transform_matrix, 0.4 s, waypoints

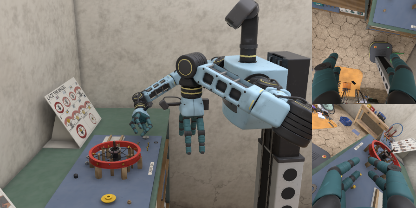R 461 -227 103, 1 92 -39, 80 23 56, 18, tips 19 -17 131, 19 17 131, -19 17 131, -19 -17 131. L 331 340 294, 0 0 -100, 0 -100 0, 112, tips 19 66 131, 19 -66 131, -19 -66 131, -19 66 131. Base. Camera 496 1219 683, -7 -95 -30, -100 8 -2
right matrix: -0.605 0.796 0.011 0.461 0.314 0.226 0.922 -0.227 0.732 0.561 -0.387 0.103; gripper: 0.018; thumb: 0.019 -0.017 0.131; index: 0.019 0.017 0.131; middle: -0.019 0.017 0.131; ring: -0.019 -0.017 0.131
left matrix: 1.000 0.000 -0.002 0.331 0.000 -1.000 0.001 0.340 -0.002 -0.001 -1.000 0.294; gripper: 0.112; thumb: 0.019 0.066 0.131; index: 0.019 -0.066 0.131; middle: -0.019 -0.066 0.131; ring: -0.019 0.066 0.131
base: 0.000 0.000 0.000

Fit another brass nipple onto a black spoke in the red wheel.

right matrix: 0.020 0.988 0.156 0.432 0.212 -0.157 0.965 -0.238 0.977 0.014 -0.212 0.099
left matrix: 1.000 0.000 -0.001 0.331 0.000 -1.000 0.000 0.340 -0.001 0.000 -1.000 0.294
